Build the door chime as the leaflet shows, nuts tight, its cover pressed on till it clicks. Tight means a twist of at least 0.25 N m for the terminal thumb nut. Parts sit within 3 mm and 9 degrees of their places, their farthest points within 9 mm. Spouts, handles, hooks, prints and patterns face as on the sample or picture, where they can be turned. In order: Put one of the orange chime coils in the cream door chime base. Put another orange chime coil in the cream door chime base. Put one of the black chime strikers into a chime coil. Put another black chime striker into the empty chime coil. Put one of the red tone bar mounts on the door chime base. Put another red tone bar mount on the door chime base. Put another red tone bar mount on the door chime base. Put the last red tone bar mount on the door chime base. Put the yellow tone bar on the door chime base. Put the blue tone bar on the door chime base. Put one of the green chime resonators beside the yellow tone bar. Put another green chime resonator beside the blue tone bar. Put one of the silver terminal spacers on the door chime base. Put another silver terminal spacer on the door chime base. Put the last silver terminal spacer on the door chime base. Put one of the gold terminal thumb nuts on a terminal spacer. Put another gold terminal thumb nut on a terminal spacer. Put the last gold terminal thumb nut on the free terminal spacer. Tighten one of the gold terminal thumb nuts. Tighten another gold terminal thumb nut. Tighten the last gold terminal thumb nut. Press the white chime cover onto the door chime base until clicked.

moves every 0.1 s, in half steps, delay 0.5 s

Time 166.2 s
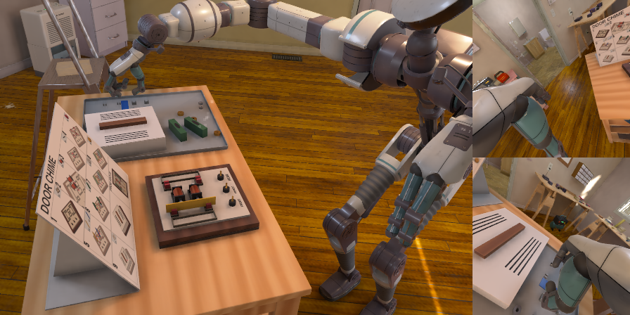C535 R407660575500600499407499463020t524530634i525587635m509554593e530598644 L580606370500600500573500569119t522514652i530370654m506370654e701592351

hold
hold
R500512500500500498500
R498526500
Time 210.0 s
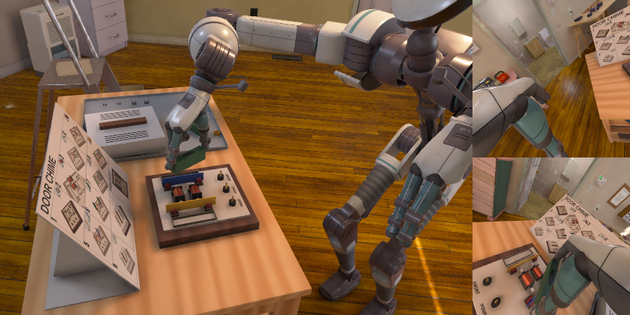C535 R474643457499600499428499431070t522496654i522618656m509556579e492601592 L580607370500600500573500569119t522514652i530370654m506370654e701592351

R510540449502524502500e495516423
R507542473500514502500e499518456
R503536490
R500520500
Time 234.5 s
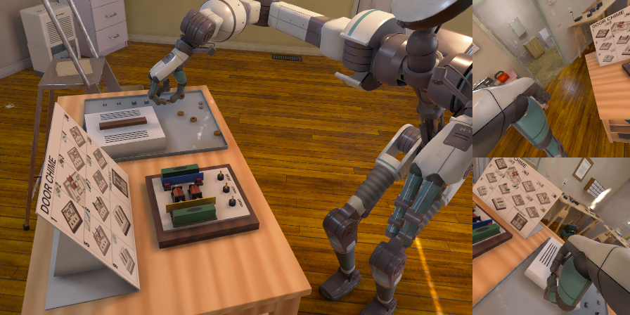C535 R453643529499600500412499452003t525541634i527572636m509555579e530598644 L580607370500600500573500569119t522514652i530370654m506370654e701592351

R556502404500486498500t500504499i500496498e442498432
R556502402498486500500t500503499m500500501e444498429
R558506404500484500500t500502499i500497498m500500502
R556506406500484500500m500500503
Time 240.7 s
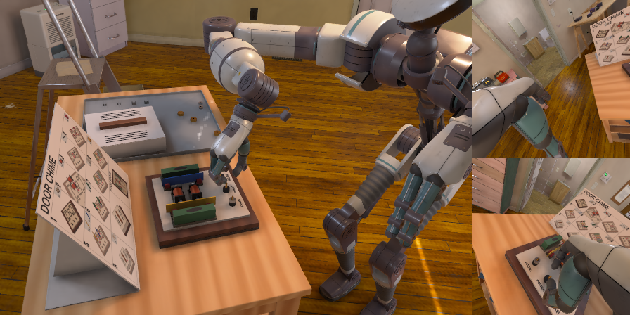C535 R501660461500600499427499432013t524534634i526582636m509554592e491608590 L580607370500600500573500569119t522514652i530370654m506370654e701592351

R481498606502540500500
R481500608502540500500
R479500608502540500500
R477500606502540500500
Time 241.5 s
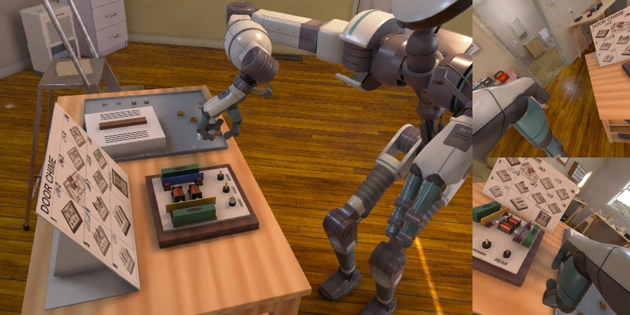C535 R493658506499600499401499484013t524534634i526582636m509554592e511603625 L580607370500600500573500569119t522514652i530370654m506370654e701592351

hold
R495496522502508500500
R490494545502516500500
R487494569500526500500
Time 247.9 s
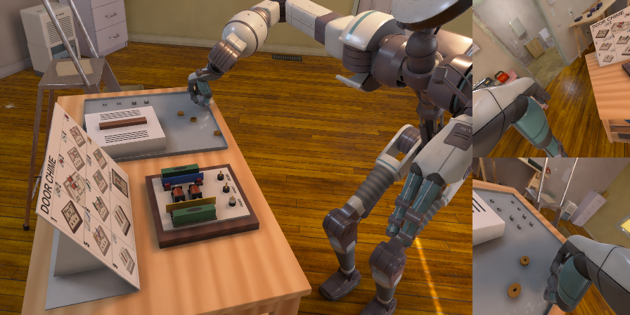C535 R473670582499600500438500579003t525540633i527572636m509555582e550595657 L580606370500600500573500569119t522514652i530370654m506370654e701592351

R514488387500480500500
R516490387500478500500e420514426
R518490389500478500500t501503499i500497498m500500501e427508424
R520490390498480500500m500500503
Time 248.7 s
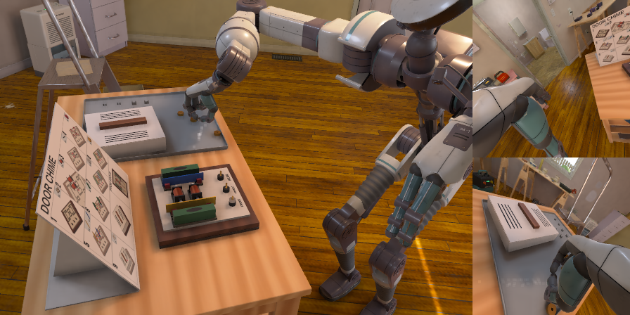C535 R477662536499600500418499557003t524540633i527572636m509555579e518602633 L580607370500600500573500569119t522514652i530370654m506370654e701592351

R528494391498478500500e452502401
R530494391498480500500
R532494391500480500500
R534496391500478500500e467494395
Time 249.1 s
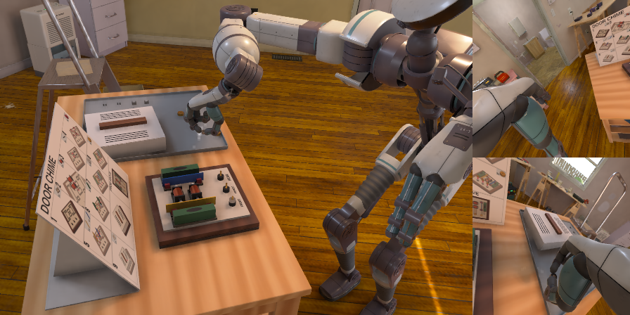C535 R481660512499600500410499544003t524540633i527572636m509555582e503605615 L580607370500600500573500569119t522514652i530370654m506370654e701592351

R535496394498478500500e472458398
R537494400498480500500i501496498e478446401
R536494418498484500500t501504499e484458417
R532496435498486500500i501495498m500500499e492460433
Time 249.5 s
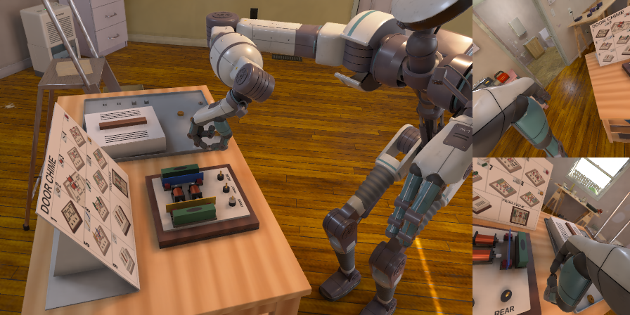C535 R487659489499600500404499530003t524540633i527572636m509555583e492605593 L580607370500600500573500569119t522514652i530370654m506370654e701592351

R521508462t501505498i501495497m500500498e497474457
R510514483498496500500m500500497
R504516499t500506498i501494497m500500497
hold
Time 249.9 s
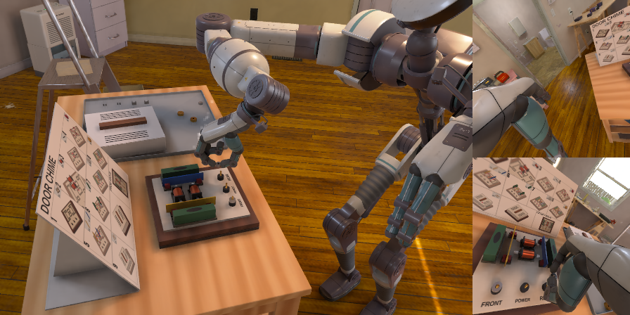C535 R495658466499600500401499515003t524540633i527572636m509555583e486600571 L580607370500600500573500569119t522514652i530370654m506370654e701592351

Ri501495498
Rt500504498i500497498
R500502500m500500502
R500510498t500503499m500500503
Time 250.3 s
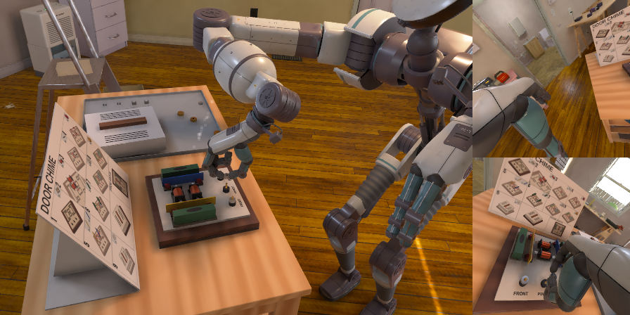C535 R500659457499600500400499508003t525540633i527571636m509555581e485594561 L580606370500600500573500569119t522514652i530370654m506370654e702591352

R498520498500500498500m500500503
R498522498m500500502
R498520500
R500514500
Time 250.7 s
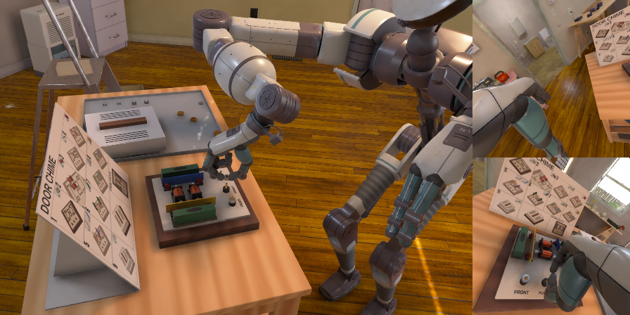C535 R500660457499600499400499508003t524540634i527571636m509555579e485595561 L580607370500600500573500569119t522514652i530370654m506370654e702592352

R500512502
hold
R500502500
hold
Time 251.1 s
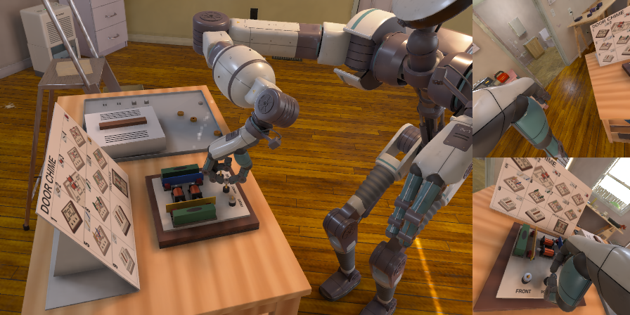C535 R499663456500600500400500508003t524540634i527572636m509555582e485597561 L580607370500600500573500569119t522514652i530370654m506370654e702592352

hold
R500506500
R500512500
R500512500
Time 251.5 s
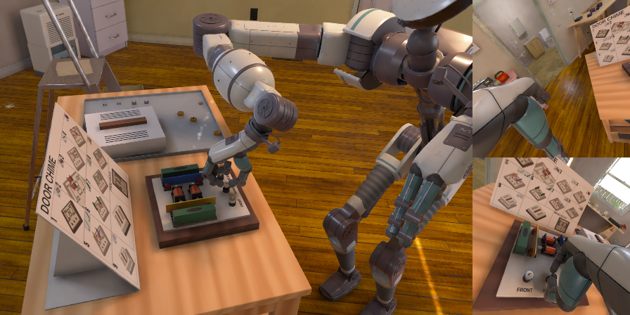C535 R499666457500600500400500508003t524540634i527572635m509555583e485598561 L580607370500600500573500569119t522514652i530370654m506370654e702592352

R500508500
R500506500
hold
Rt501504498m500499501
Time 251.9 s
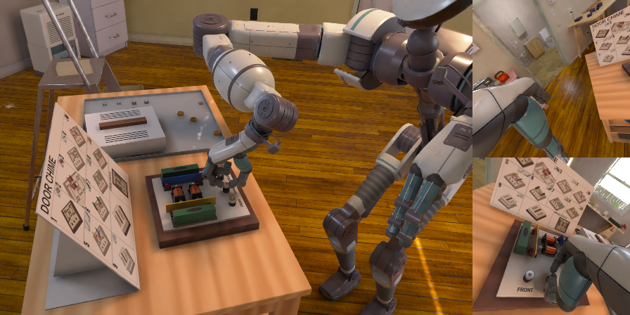C535 R500667456500600500400500508003t524540634i527572635m509555583e485599561 L580607370500600500573500569119t522514652i530370654m506370654e702591352

hold
Rm500500499
Rt500501500i500499500m500501499
Rt500499500i500501500
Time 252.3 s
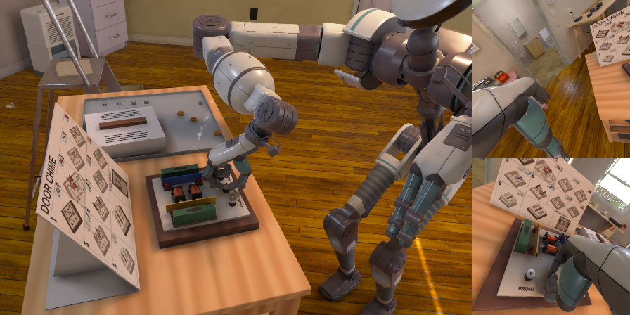C535 R499668456500600499400500508003t524540634i527571635m509555583e485600561 L580607370500600500573500569119t522514652i530370654m506370654e702591352

hold
Rt500498500i500502500
Rt500498500
Rt500496500i500503500
Rt500494500i499508500m500499503
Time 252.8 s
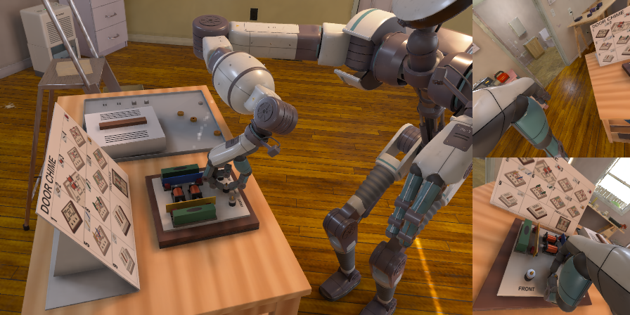C535 R500668456500600500400500508003t524540633i527572635m509555582e485600561 L580607370500600500573500569119t522514652i530370654m506370654e702592352

Rt500496500i499508500m500499506
Rt500499500m500500507
Rm500500507
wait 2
R498480504500498500500m500500501e501484504
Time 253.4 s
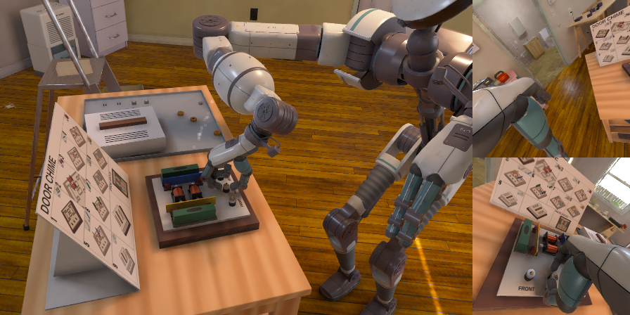C535 R499668456500600500400500508011t524535633i527578635m509555584e485600561 L580607370500600500573500569119t522514652i530370654m506370654e702592352

R493462511500496500500e501474522
R480456534500486500500e509474560
R471462559500476500500e517482605
R464468580500468500500e532488635
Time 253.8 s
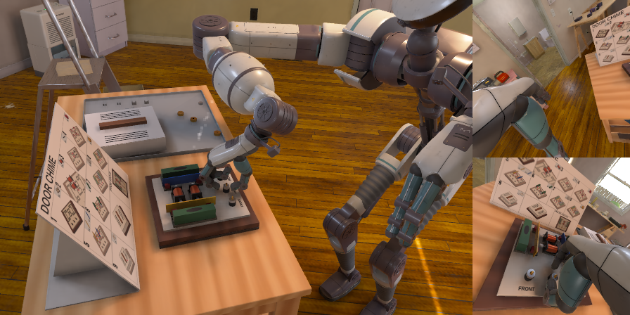C535 R499668456500600500400500508013t524535633i526581635m509554592e485600561 L580607370500600500573500569119t522514652i530370654m506370654e702591352

R465476590500464500500e543496654 Le500498500
R466482593498464500500e557502660
R470490595500464498500e568512655
R468486593500462500500e579510647
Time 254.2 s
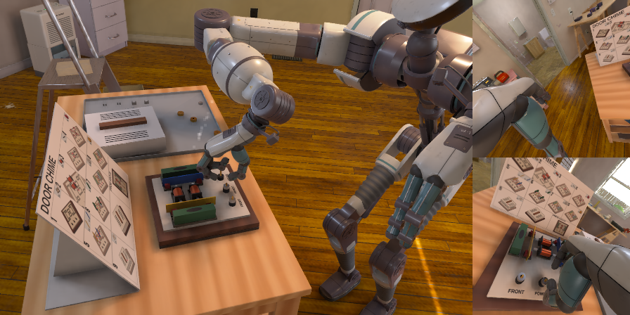C535 R497662461500600500400500501013t524535633i526581635m509554592e485596566 L580607370500600500573500569119t522514652i530370654m506370654e701592351

R472492593500462498500e587516642
R472492593498462498500
R474494596498462500500
R474496596498464500500
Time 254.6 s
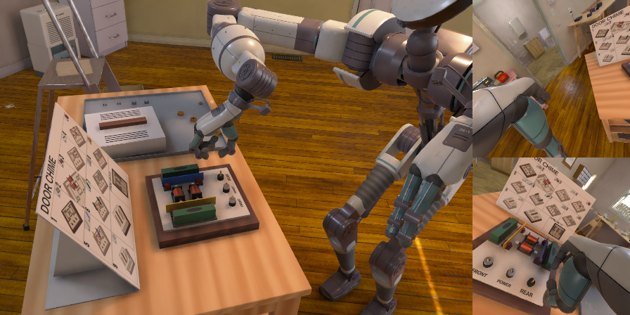C535 R489657480499600500403500475013t524535633i526581635m509554592e494595597 L580607371500600500573500569119t522514652i530370654m506370654e702592352

R476498596500464500500
R478500594500462498500
R478500594500462498500e593516566
R478500596500462500500e584518553
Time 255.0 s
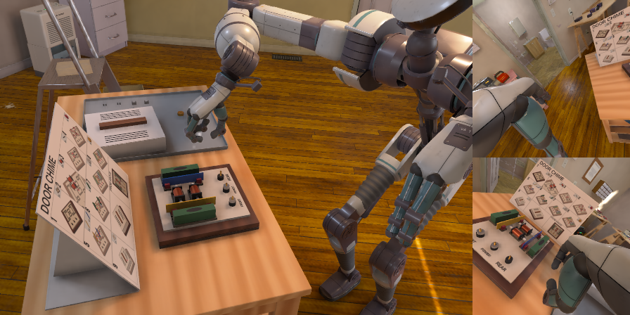C535 R483655500500600501414500449013t524535633i526581635m509554592e511598626 L580606370500600500573500569119t522514652i530370654m506370654e701592351

R480502596500462500500e575518546
R480502594500462500500e564514536
R482504595500462500500e555516527
R482506597500462500500e548516522
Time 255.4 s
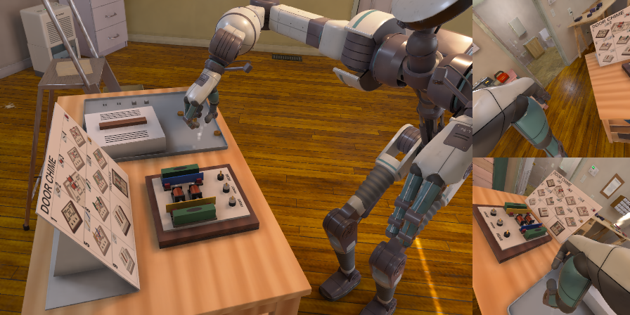C535 R478654520499600501431500428013t524535633i526581635m509554592e532601646 L580607370500600500573500569119t522514652i530370654m506370654e701592351

R484508597500462498500e540512519
R484510597502462498500e527510511
R486510597502462498500e517510506
R488512597502462500500e517510506
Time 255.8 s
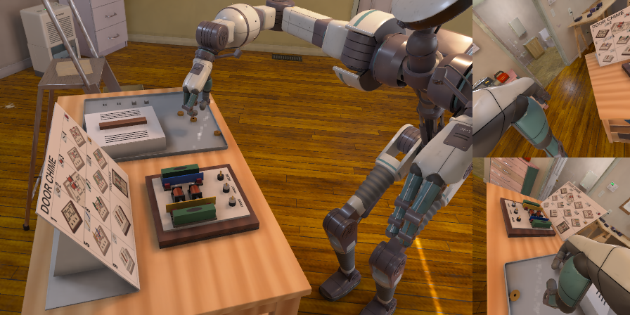C535 R474654540498600500453499412013t524535633i526581635m509554592e549605656 L580607370500600500573500569119t522514652i530370654m506370654e701592351

R490514598502462500500e510506503
R492520598502462498500e502504500
R492524598504462499500e502508500
R495530592504464500500
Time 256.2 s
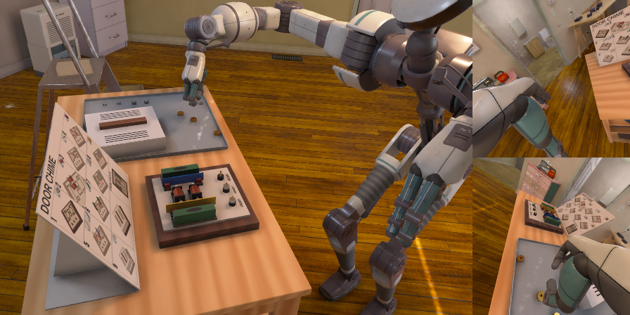C535 R471656561498600499479499402013t524535633i526581635m509554592e558608660 L580607370500600500573500569119t522514652i530370654m506370654e701592351

R500538583502468498500
R505544557502478498500
R504544531504488499500
R503528512
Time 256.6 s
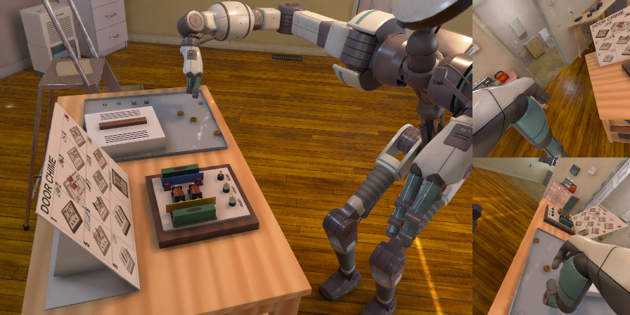C535 R469660581498600498506498400013t524535633i526581635m509554592e562610662 L580607370500600500573500569119t522514652i530370654m506370654e701592351

R500510502
hold
R502500500
hold
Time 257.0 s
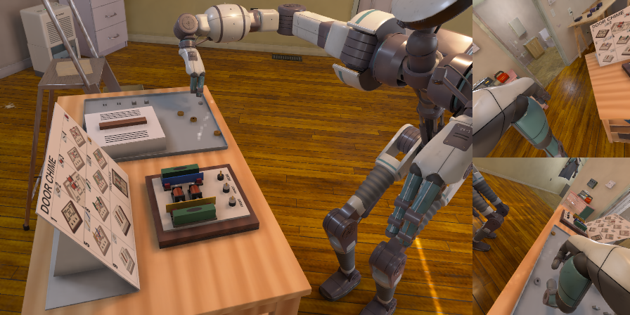C535 R469668596498600498524498403013t524535633i526581635m509554592e563611662 L580606370500600500573500569119t522514652i530370654m506370654e701592351

hold
R508512503
R516522504
R519526506502498498500e512508503
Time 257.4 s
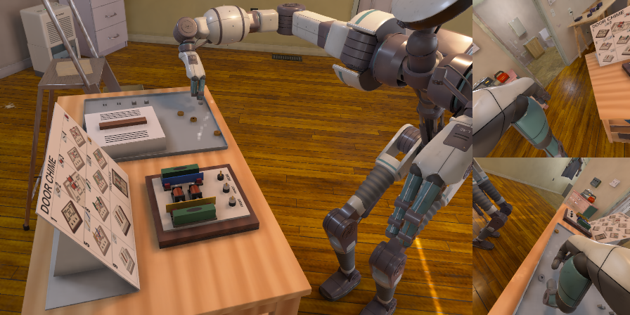C535 R469670597498600499526500403013t524535633i526581635m509554592e562610662 L580607370500600500573500569119t522514652i530370654m506370654e701592351

R515526506
R508524503
R504520500
R502516500
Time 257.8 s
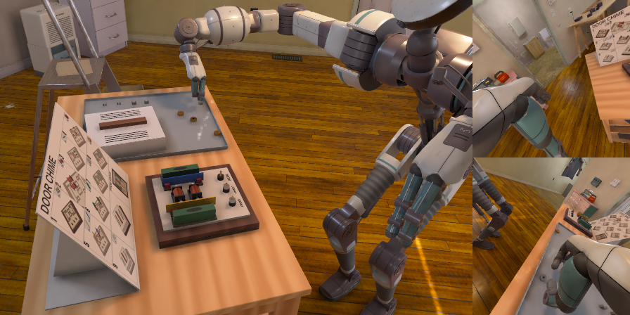C535 R470672598499600500526500403013t524535633i526581635m509554592e563610662 L580607370500600500573500569119t522514652i530370654m506370654e701592351

R500512500
R500506500
hold
hold
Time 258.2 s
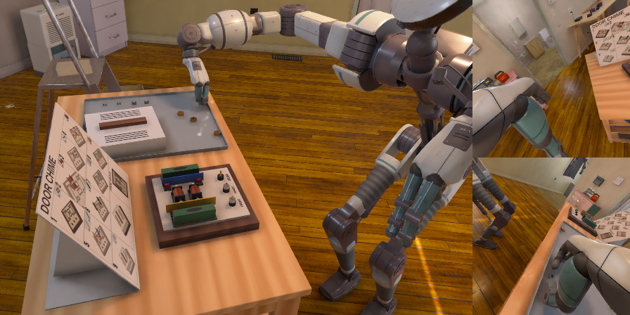C535 R473677599499600501527501404013t524535633i526581635m509554592e565611662 L580607370500600500573500569119t522514652i530370654m506370654e701592351

Rt501503500i500497501
R500500500t500505500i500496501
Ri500496500
Rt500503500i501495500
Ri500495500
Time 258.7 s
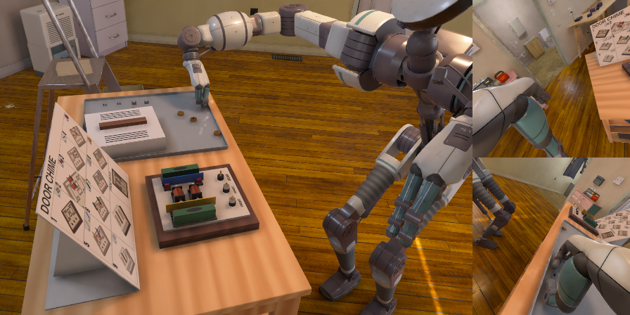C535 R473679598499600500527501404013t524535633i526581635m509554592e565611662 L580607370500600500573500569119t522514652i530370654m506370654e701592351

Rt500501500i500495500
Rt500502500i500495500
Rt500503500i501495500
Rt500500499i500499500
Rt500502499i500498499m500500499
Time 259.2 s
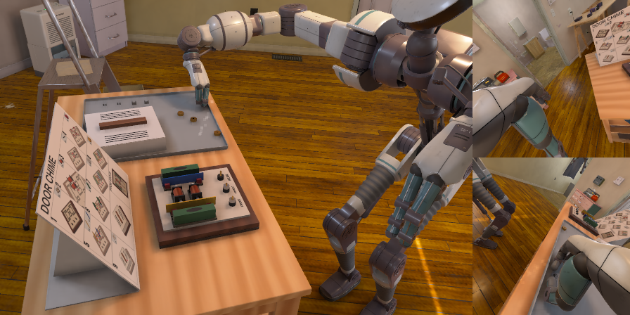C535 R473678598499600500527501404006t524539633i526577635m509554592e565611662 L580607370500600500573500569119t522514652i530370654m506370654e701592351

R500500502t501504497i501496497m500500496
R500492502t501505498i501495497
R500484500m500500496
R501476492i501495498m500500496
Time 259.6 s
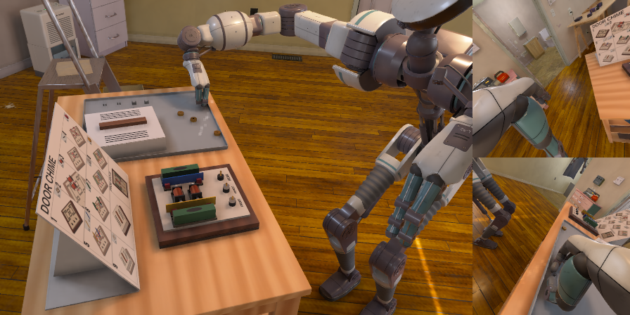C535 R473678598499600500527501404002t524540634i527572636m509554592e565611662 L580607370500600500573500569119t522514652i530370654m506370654e701592351

R502470482t500503499i500497499m500500496
R506468466m500500496
R508470449m500500497e492502497
R513472427e485504494
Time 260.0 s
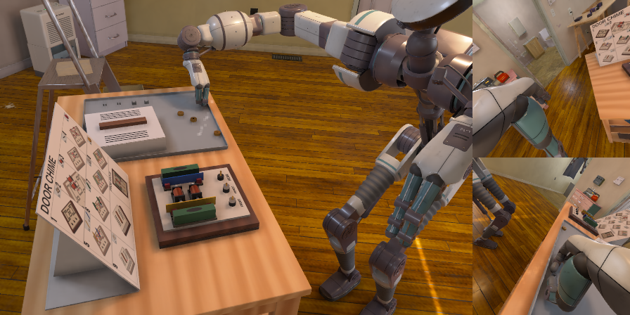C535 R473678599499600500527501404002t524541633i527572635m509554589e565611663 L580607370500600500573500569119t522514652i530370654m506370654e701592351

R515472409e475498491
R516476399e467494488
R517478395t501504499i501496498e462490485
R519482394m500501499e458488483
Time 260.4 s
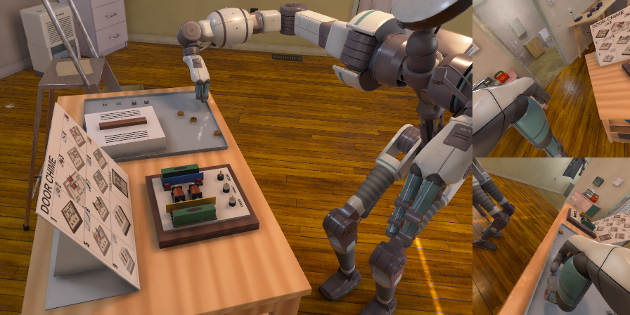C535 R474672595499600501526501404002t524541633i527572636m509555584e564610662 L580607370500600500573500569119t522514652i530370654m506370654e701592351

R521486394t501505498i501495497m500501498e456492480
R519488392i501494497m500501497
R517488391t501506498
R517490391m500500498
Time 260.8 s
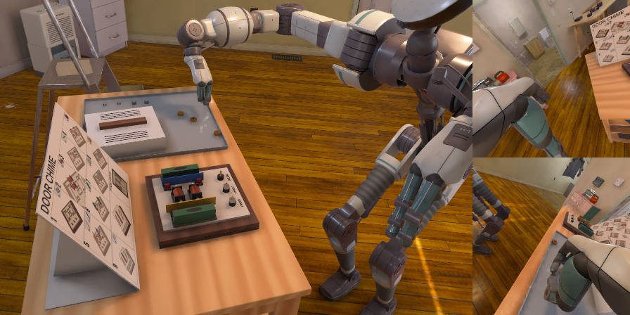C535 R477666577499600501527501404002t524541633i527572636m509555583e560610661 L580607370500600500573500569119t522514652i530370654m506370654e701592351

R519492394
R519492392
R519492392
R519494392
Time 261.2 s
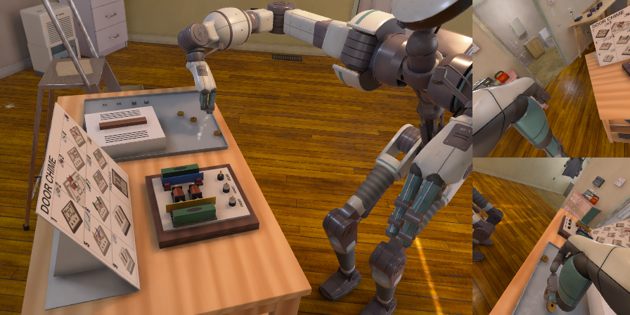C535 R481663554499600501527501404003t524541633i527572636m509556581e550608656 L580606370500600500573500569119t522514652i530370654m506370654e701592351

R517494391
R517494391
R519494392
R517496391e432478429 Le500500498
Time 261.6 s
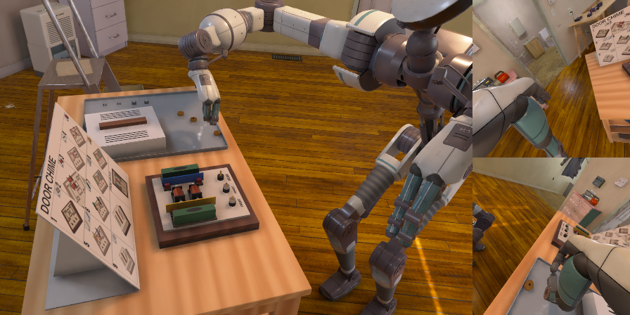C535 R485661531499600501527501404003t524541633i527572636m509556579e536603649 L580607370500600500573500569119t522514652i530370654m506370654e701592351

R517496393e435474423 Le500500498
R517494395e437474420
R516496399
R513494413
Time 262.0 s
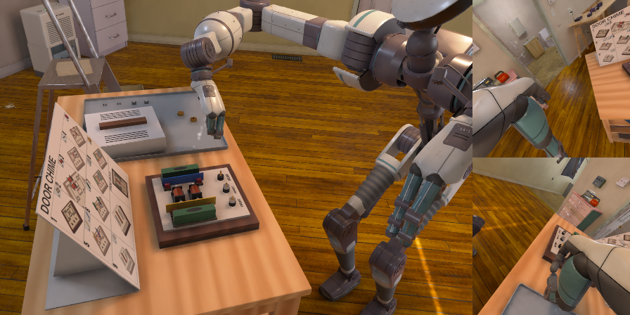C535 R489660508500600501527501404003t524541633i527572636m509556579e521600636 L580607370500600500573500569119t522514652i530370654m506370654e701592351

R511498431
R507508461
R502518482t500505498
Ri501495497
